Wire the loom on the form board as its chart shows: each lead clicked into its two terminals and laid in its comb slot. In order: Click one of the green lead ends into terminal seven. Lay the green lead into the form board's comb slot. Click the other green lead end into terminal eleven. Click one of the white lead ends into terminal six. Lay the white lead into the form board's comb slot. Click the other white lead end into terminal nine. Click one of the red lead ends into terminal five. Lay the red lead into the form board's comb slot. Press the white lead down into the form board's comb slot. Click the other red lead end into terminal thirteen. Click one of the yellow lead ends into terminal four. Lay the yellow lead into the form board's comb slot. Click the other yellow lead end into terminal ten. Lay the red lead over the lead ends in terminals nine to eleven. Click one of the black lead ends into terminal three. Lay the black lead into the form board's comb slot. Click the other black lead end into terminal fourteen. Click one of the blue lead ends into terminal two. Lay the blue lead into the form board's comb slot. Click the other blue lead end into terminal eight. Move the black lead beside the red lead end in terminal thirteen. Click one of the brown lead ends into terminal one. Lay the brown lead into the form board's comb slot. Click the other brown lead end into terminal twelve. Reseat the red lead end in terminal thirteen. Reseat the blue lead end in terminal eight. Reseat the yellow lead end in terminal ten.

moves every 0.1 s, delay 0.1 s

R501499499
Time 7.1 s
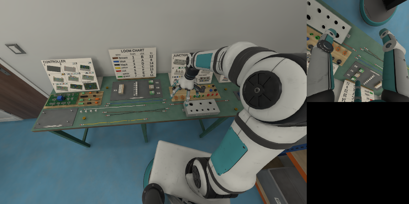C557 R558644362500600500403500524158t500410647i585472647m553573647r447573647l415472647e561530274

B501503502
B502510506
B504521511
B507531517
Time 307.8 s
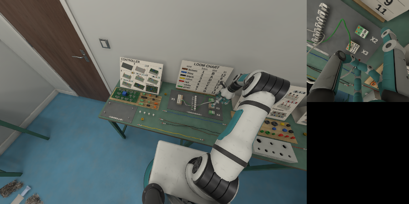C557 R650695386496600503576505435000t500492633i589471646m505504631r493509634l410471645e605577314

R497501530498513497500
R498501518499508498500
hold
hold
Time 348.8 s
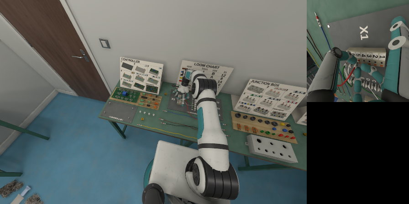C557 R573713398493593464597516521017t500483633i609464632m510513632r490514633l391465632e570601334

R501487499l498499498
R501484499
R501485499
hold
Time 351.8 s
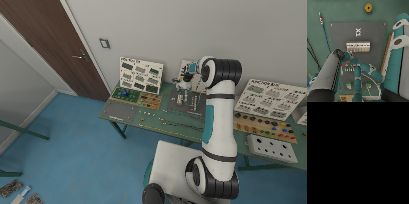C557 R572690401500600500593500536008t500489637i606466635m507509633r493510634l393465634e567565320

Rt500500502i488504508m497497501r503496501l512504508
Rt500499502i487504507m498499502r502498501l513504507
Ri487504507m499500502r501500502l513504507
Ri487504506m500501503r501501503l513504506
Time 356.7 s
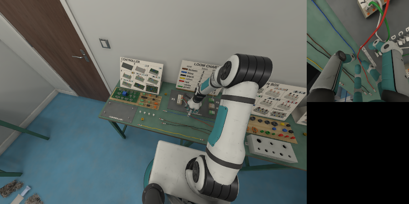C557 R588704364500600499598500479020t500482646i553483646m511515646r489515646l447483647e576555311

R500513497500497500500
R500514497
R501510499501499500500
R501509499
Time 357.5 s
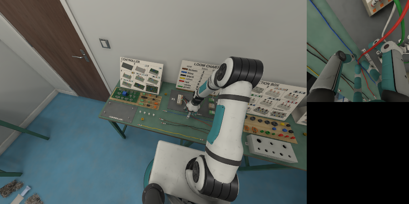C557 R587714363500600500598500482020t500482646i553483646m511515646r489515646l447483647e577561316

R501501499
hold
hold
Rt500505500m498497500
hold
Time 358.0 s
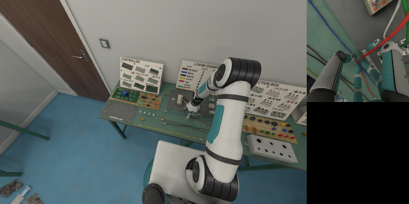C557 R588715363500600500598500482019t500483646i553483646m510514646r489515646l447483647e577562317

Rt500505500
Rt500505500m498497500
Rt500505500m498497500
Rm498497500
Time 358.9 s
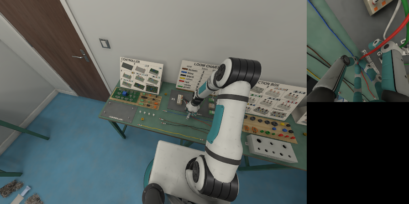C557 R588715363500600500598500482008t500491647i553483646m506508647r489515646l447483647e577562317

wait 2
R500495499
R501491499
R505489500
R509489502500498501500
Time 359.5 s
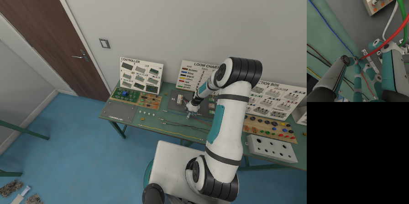C557 R588712363500600500598500482008t500491647i553483646m505507647r489515646l447483647e578560315

R512488504500488501500
R514487505500478500500
R514487505500472500500
R514488507500471500500
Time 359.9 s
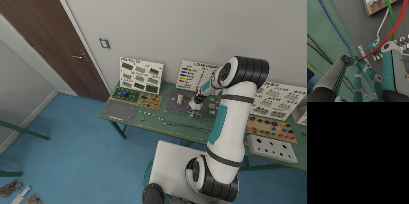C557 R593707366500600500600500510008t500491647i553483646m505507647r489515646l447483647e580558313

R516488509500471500500
R517488512500471500500
R519488516500471500500
R520489519500471500500
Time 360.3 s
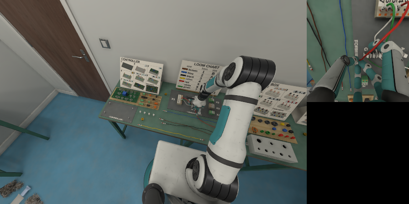C557 R600702372500600499586500551008t500491647i553483646m505507647r489515646l447483647e582558313

R519492521500473500500
R518497523500477500500
R516507523500484500500
R514515520501490500500
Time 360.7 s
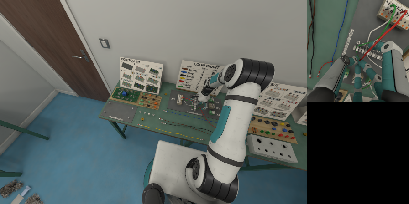C557 R607701380500600499566501575008t500491647i553483646m505507647r489515646l447483647e586564316

R509521508501493500500
R504521496501495500500
R500516487501496499500
R498509483500497499500
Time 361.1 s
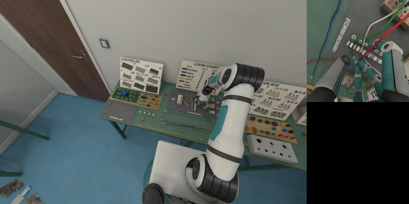C557 R610710383500600499558501581008t500491647i553483646m505507647r489515646l447483647e588570319

R498503488500498500500
hold
R500500499
hold
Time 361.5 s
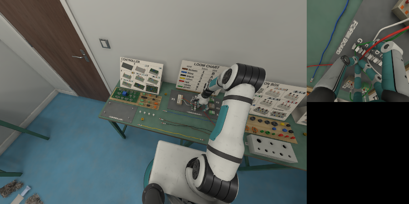C557 R610711379500600500556500583008t500491647i553483646m505507647r489515646l447483647e588569319

hold
hold
hold
R502504498500508500500
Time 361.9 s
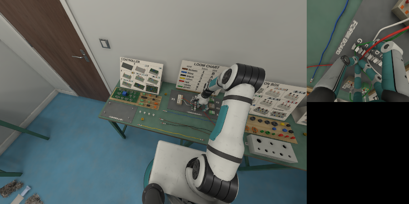C557 R610711379500600499556500583008t500491647i553483646m505507647r489515646l447483647e588570319

R504509498500515500500
R503510499500513500500
R501507499500507500500
R500506499
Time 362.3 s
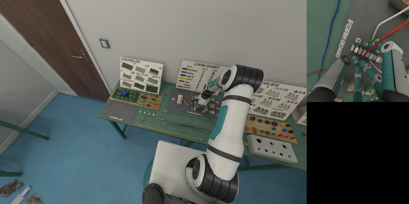C557 R610715379500600499569501573008t500491647i553483646m505507647r489515646l447483647e589572320

R501505499
R501505499501500500500
R500505499
R500506499
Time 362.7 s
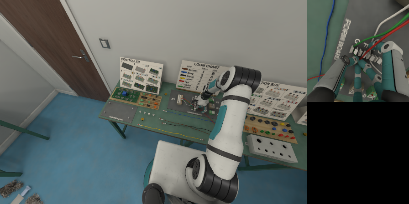C557 R610718379500600500570500572008t500491647i553483646m505507647r489515646l447483647e589574321

R500505499
R500503499
hold
hold
Rt500496500m502503501
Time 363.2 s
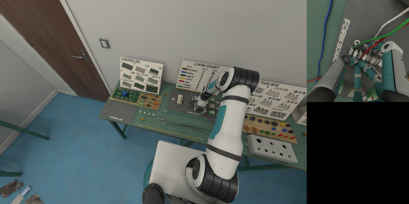C557 R610719379500600500570500572008t500491647i553483646m505507647r489515646l447483647e589575322

hold
Rt500496500
Rt500496499m502503500
Rt500496499m502503500
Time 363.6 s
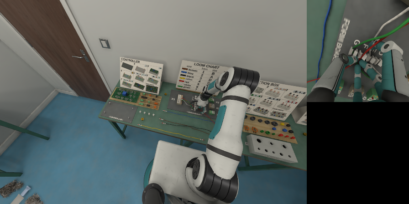C557 R610719379500600500569500572012t500488645i553483646m507510648r489514646l447483647e589575321

Rt500496499
Rt500493501m502503500
Rt500490504m502503500
Rt500493504m501502500
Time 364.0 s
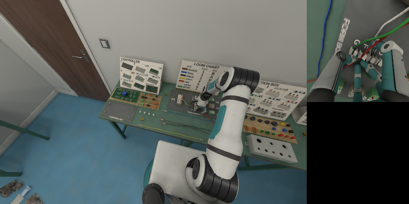C557 R611719379500600500569500572017t500484644i553482646m510513648r489514646l447483647e589575321

Rt500498502m500500499
Rt500501501
Rt500504500
R499500499t500505500
R499496499t500503500
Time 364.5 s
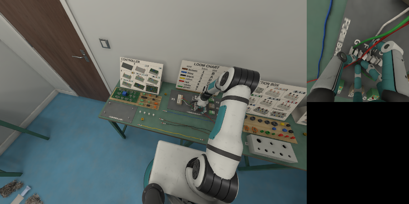C557 R611719379500600500569500572016t500487646i553483646m509513647r489515646l447483647e589575321

R499492499t500499502
R500489499t500493503
R500487499t500492502
R500482499
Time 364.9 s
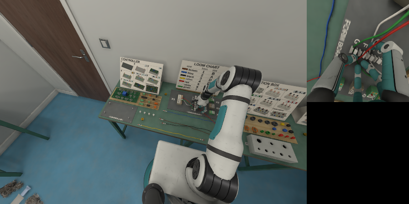C557 R610716379500600500569500572019t500482648i552483646m509513647r489515646l447483647e589572320

R500475499t500498499
R500470499t500502499
R498468500500498500500t500503499
R491474502500487500500
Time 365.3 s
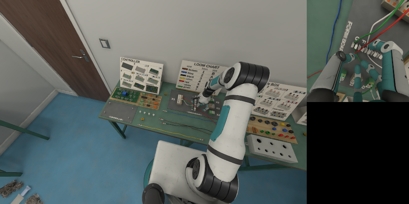C557 R610704379500600500569500573019t500482647i552483646m509513647r489515646l447483647e587565316

R483480504499474500500
R478486505499466500500t500501500
R478489505500466501500
R486493503500478501500
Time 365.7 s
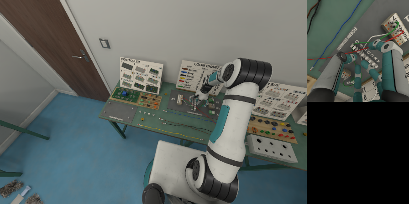C557 R601697382500600500527500596018t500484647i552483646m510513647r489515646l447483647e582560314

R495497500
hold
hold
R501499499t500505500i494502500m498497500r502497500l492497500
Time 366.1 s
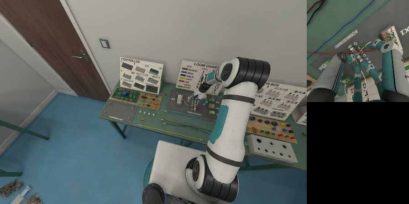C557 R600697382500600499524501597018t500484647i552483646m509513647r489515646l447483647e581560314

hold
Rt500505500r502497500l492497500
Rt500504500m498497500r502497500l493498500
Rm498497500r502497500l495498500
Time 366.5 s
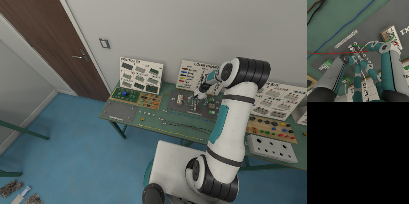C557 R600697382500600499524501597009t500490647i547485646m507510647r491512646l438480647e581560314

Rr502497500l496498500
Rm498497500r502497500l496499500
Rr502498500l497499500
Rm498498499r503498500l497499500
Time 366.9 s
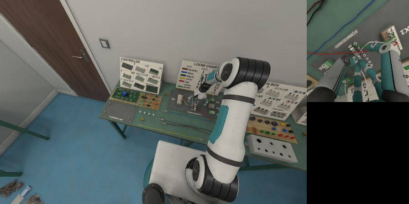C557 R600697382500600499524501597003t500492647i547485646m506507648r493508647l432478647e581560314

Rr503498500l497499500
hold
Rr502498499l498499500
R500501499500501500500l498499500
R499511502501507500500
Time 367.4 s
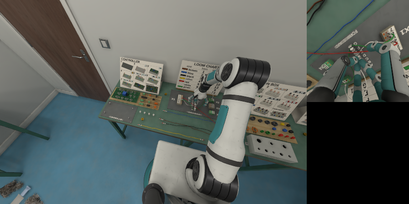C557 R600698382500600499526501597002t500492647i547485646m507506647r493507648l430477647e581560314

R498522504501513500500l498500500
R497525504500514500500l498500500
R498522503501512500500
R499518501501507500500l498499500
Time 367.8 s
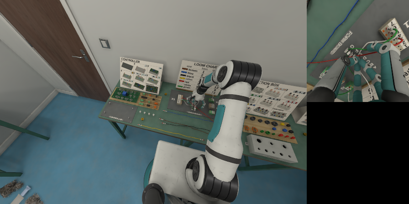C557 R599707384500600500542500591002t500492647i547485646m507506647r493507648l428477647e582567319

R500515499
R501512499500499500500l498499500
R501512498500497500500
R500510498501494500500l498499500
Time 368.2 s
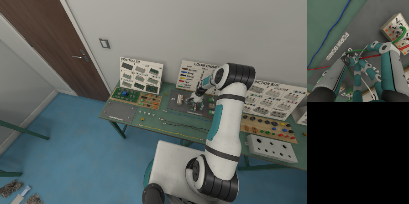C557 R599713384500600500543500591002t500492647i547485646m507506647r493507648l426476647e582571321

R500508497501492500500
R500507497500491500500l498500500
R500507497500490500500l498500500
R500507497500491500500
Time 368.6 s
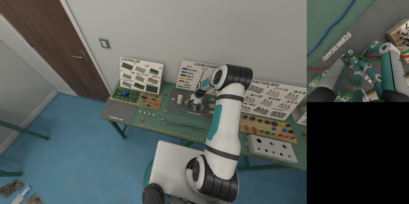C557 R599717383500600500528500596002t500492647i547486646m507506647r493507648l423475647e583573323

R500507496500494500500l498499500
R501506497
R501505498500499499500l498499500
R501504498l498499500
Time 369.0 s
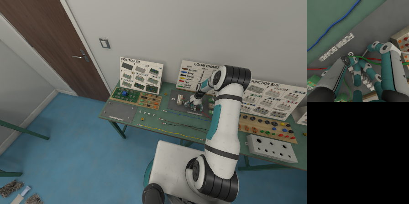C557 R599719383500600500525500597002t500492647i548486646m506506647r494507647l422475647e583575323

Rl498499500
R501503498500500500500l497499500
hold
Rl496499499
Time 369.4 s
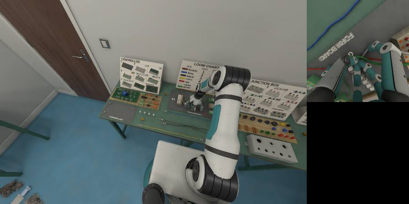C557 R599719383500600501525499597001t500492647i548486646m506506647r493506647l420474648e583575324

hold
hold
hold
hold
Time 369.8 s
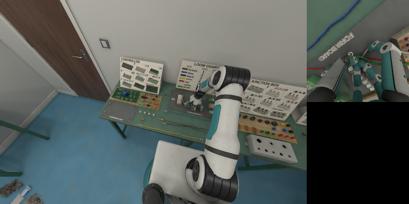C557 R599719383500600501525499597001t500492647i549486646m506506647r493506647l418473647e583575324

hold
hold
R497502498500498500500
R494502500500497500500
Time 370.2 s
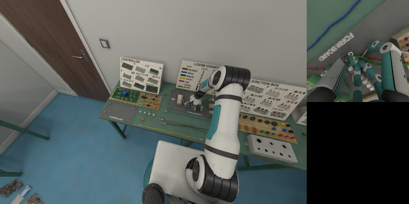C557 R598719383500600501524499597001t500492647i548486646m506506647r493506647l417473647e583575324

R492502501500496500500
R491502502499495500500
R490502503500494500500
R490502504500495500500
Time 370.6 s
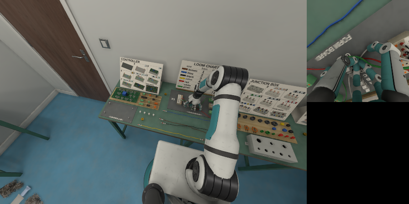C557 R595720385500600500517500599002t500491647i546486646m506506647r491504647l417473647e581576324

R493502502500497500500
hold
hold
hold
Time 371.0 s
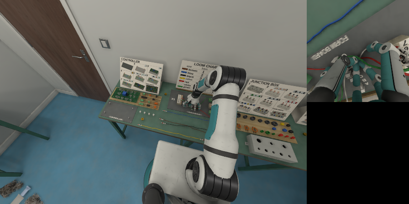C557 R594720386500600500514500599002t500491647i546485646m506506647r491504647l416473647e580576325

hold
hold
hold
hold
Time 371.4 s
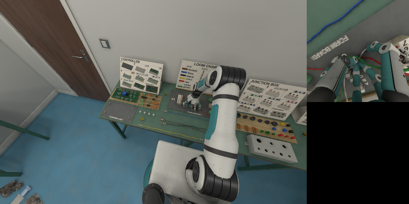C557 R594720386500600500514500599002t500491647i546485646m506506647r491504647l416473647e580576325

hold
R500497499
R501492499
R503488500
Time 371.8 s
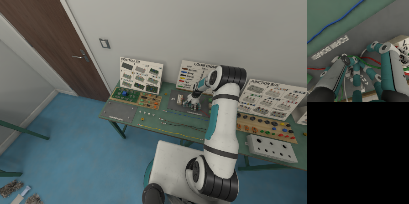C557 R594718385500600500514500599002t500491647i546485646m506507647r493506647l416473647e580575324

R504484499
R506480499
R508476499500501500500
R508473499500506500500
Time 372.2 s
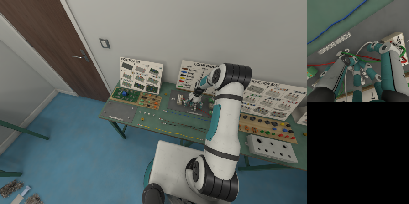C557 R597709385500600500516500599002t500491647i546485646m506507647r493506647l416473647e580570321

R507472498500512500500
R507469496500521500500
R508468493500529500500
R512471488500532500500
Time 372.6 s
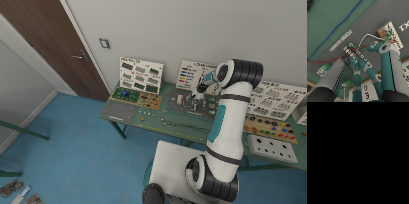C557 R599698384500600501543499590002t500491647i546485646m506507647r493506647l416473647e581561315

R516478483499530500500
R513487488500519500500
R505496495500507500500
hold
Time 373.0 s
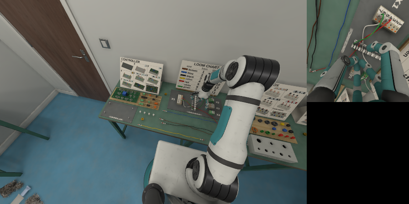C557 R604692380500600501567499574002t500491647i546485646m506507647r493506647l416473647e582556311

hold
hold
R501498499
hold
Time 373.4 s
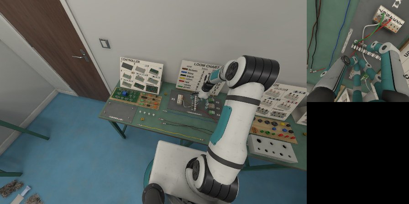C557 R604692380500600500567500574002t500491647i546485646m506507647r493506647l416473647e582557311

R501499499
hold
R503500496500501500500t500489501i533489501m500502492r501503492l471491483
R514500484500506500500t500471498i564479485m501503483r500504483l473491485
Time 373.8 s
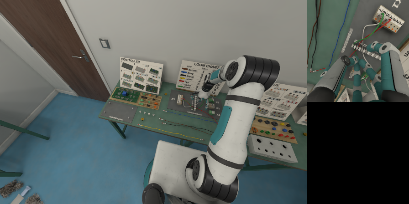C557 R604692380500600500568500574003t500489647i554483648m506507645r493506645l409470644e582557311

R524501473500513500500t500471495i559481481m504507487r497508487l478493485
R525501472501522501500t500484491r497508494
R521501476500530501500t500499489
R519501480500534500500t500507490
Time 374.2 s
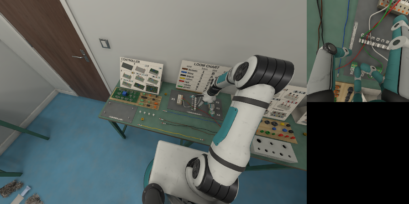C557 R613692370499600501587500550029t500465639i611464630m510513632r491513632l388464630e587554307

R518501480499534499500t500509494
R518501479500534500500t500510497
R518501479500534500500t500509499
R518501480500534500500t500506500
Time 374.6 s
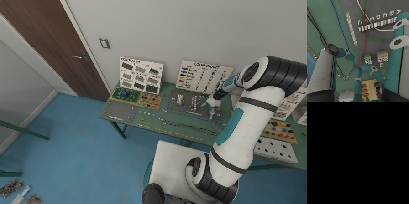C557 R622693360500600500600500494021t500478632i612464630m510513632r490514633l387464629e591552303

R518500480500533500500t500505500
R518500479500533500500
R518501480500534500500t500503498i499500501m498498498r502498498l501500501
R518501480499534500500t500501500i500500499m500501500r499500500l500500499
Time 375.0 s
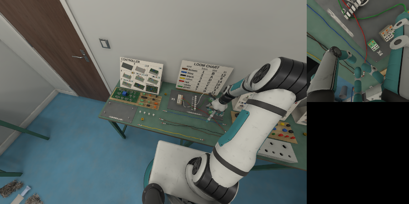C557 R630694352499600500584501446017t500482631i612464630m509513632r491513632l388463630e595551299

R518501480499534500500t500501499i500499500m499499499r500499499
R518502480500534500500t500503498i497501503m498497498r502497498l502501501
R517503480500534500500t500506496i494502505m496495496r504495496l503501503
R516505480500533500500l505501504
